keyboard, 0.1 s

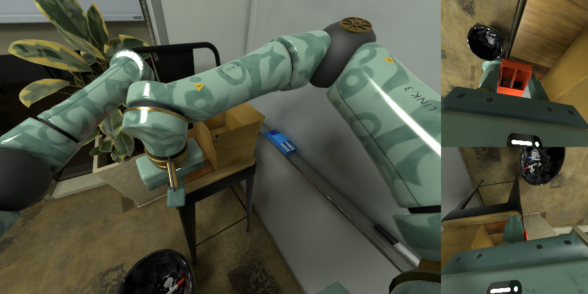R -99 311 196, -8 99 11, -84 -1 -54, 0. L -187 315 348, 11 98 -16, 84 0 54, 55. Base. Head -21 43. Camera 1203, 0 68 73, 100 0 0

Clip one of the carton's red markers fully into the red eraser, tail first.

R> a4 w4 L> x11
